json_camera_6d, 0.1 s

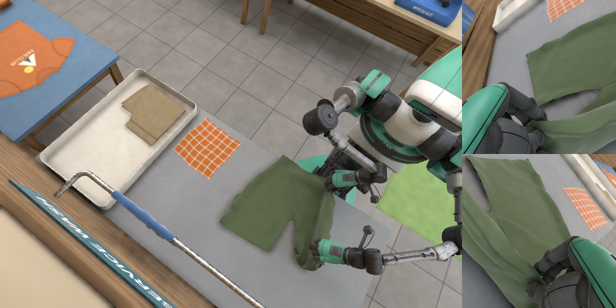R 459 156 1189, -6 41 91, -99 -10 -2, 0, tips 21 46 121, 22 61 126, 4 57 124, -12 52 121, -28 54 109. L 346 368 1028, -7 40 92, 93 35 -8, 0, tips 11 -48 120, 24 -55 124, 3 -59 126, -12 -52 122, -28 -54 110. Base. Camera 1234, 6 -41 -91
{"right": {"position": [0.459, 0.156, 1.189], "rotation": [-0.084, 0.907, -0.412, -0.994, -0.103, -0.023], "gripper": 0.000, "thumb": [0.021, 0.046, 0.121], "index": [0.022, 0.061, 0.126], "middle": [0.004, 0.057, 0.124], "ring": [-0.012, 0.052, 0.121], "little": [-0.028, 0.054, 0.109]}, "left": {"position": [0.346, 0.368, 1.028], "rotation": [0.358, -0.847, 0.393, 0.931, 0.355, -0.085], "gripper": 0.000, "thumb": [0.011, -0.048, 0.120], "index": [0.024, -0.055, 0.124], "middle": [0.003, -0.059, 0.126], "ring": [-0.012, -0.052, 0.122], "little": [-0.028, -0.054, 0.110]}, "base": [0.000, 0.000, 0.000]}

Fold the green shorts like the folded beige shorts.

{"right": {"position": [0.453, 0.155, 1.191], "rotation": [-0.084, 0.907, -0.414, -0.995, -0.100, -0.015], "gripper": 0.000, "thumb": [0.020, 0.075, 0.104], "index": [0.020, 0.037, 0.116], "middle": [0.005, 0.048, 0.120], "ring": [-0.013, 0.053, 0.121], "little": [-0.028, 0.054, 0.109]}, "left": {"position": [0.340, 0.366, 1.030], "rotation": [0.359, -0.847, 0.393, 0.931, 0.352, -0.094], "gripper": 0.000, "thumb": [0.019, -0.074, 0.104], "index": [0.020, -0.037, 0.116], "middle": [0.005, -0.046, 0.120], "ring": [-0.012, -0.051, 0.122], "little": [-0.028, -0.054, 0.110]}, "base": [0.019, -0.034, -0.072]}
